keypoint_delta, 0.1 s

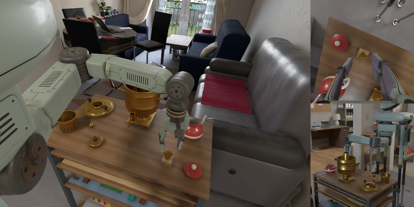R 88 472 430, 0 100 0, -100 0 -7, 52. Base. Camera 583, 4 56 83, 100 -6 0

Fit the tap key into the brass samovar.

R499509498500500500499500502 B500500500
